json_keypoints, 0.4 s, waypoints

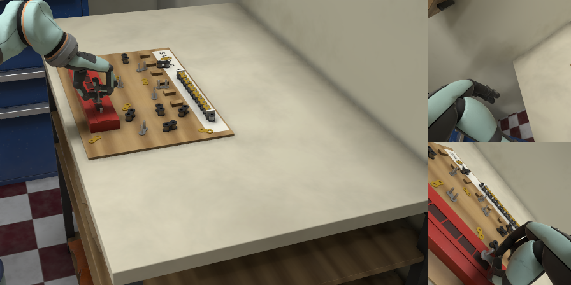R 331 -513 881, 6 -6 -100, 92 -38 8, 0, tips 15 32 90, 16 45 91, 6 38 54. L 465 -56 1175, 0 0 -100, -100 0 0, 81, tips 13 10 103, 18 -89 104, 3 -90 105. Camera -212 -1378 1426, 59 60 -54, 73 -69 4
{"right": {"points": [323.7, -506.1, 1000.2, 321.6, -509.5, 879.9, 340.0, -517.1, 881.4], "thumb": [14.6, 31.8, 89.8], "index": [16.3, 45.3, 91.0], "middle": [5.5, 37.6, 54.1]}, "left": {"points": [465.7, -55.9, 1294.9, 415.2, -55.7, 1175.0, 515.8, -55.7, 1174.8], "thumb": [12.7, 10.3, 103.3], "index": [17.8, -89.0, 104.3], "middle": [3.4, -89.5, 105.3]}}

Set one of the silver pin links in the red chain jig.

{"right": {"points": [323.4, -504.3, 993.3, 322.0, -506.8, 872.9, 340.7, -513.8, 874.5], "thumb": [15.6, 33.8, 89.8], "index": [16.3, 43.2, 91.0], "middle": [5.5, 36.6, 56.1]}, "left": {"points": [465.6, -55.8, 1295.0, 415.2, -55.7, 1175.0, 515.8, -55.7, 1174.9]}}
